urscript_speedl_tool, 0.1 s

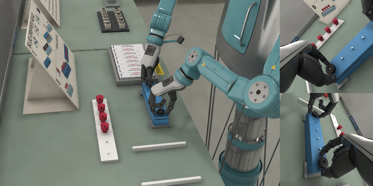R 57 750 1247, 0 100 0, -47 0 -88, 11, tips 2 28 124, 29 65 125, 6 44 69. L 92 749 1059, 0 100 0, 100 0 8, 17, tips 15 -25 124, 15 -69 125, 7 -43 75. Base. Camera 805, 2 54 84, 100 -3 0

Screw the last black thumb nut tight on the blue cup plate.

speedl(in_tool([0.000, 0.000, 0.000, 0.00, 0.00, 0.00]), a=5) # right
rq_move(255) # right
set_thumb([0.038, 0.036, 0.001]) # right
set_index([-0.031, -0.035, 0.000]) # right
set_middle([0.000, 0.000, 0.000]) # right
speedl(in_tool([0.000, 0.000, 0.000, 0.00, 0.00, 0.00]), a=5) # left
rq_move(210) # left
set_thumb([0.000, 0.000, 0.000]) # left
set_index([0.000, 0.000, 0.000]) # left
set_middle([0.000, 0.000, 0.000]) # left
set_base([0.000, 0.000, 0.00])
